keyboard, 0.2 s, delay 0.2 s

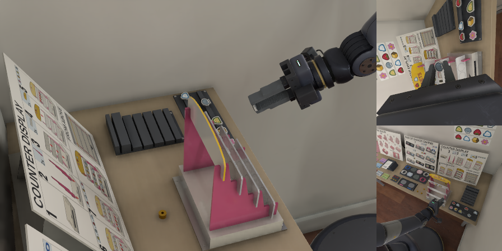R 158 620 808, -87 49 -10, 45 86 24, 22. Base. Camera 788, 2 65 76, 100 -3 0

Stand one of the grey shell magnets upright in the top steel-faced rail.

> a16 f1 s19 k4 q2 j6 x4
